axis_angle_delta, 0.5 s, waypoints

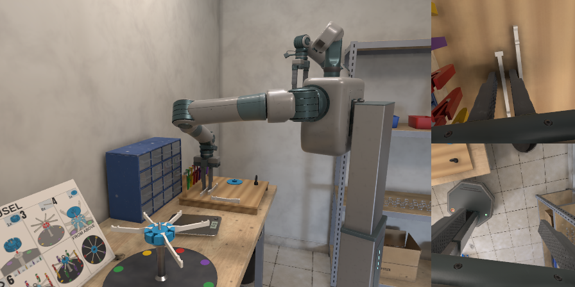R 337 -354 548, 0 0 -100, 0 -100 0, 128. L 592 146 59, 0 0 -100, -94 -35 0, 22. Base. Camera -336 1221 571, 62 -76 -19, -78 -63 0

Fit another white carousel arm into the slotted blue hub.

right position: 0.0 0.0 0.0; rotation: -1.00 -0.01 -0.07 0.1
left position: 0.0 0.1 0.2; rotation: 0.51 -0.40 -0.76 0.5; gripper: 0.0
base: 0.0 0.0 0.0
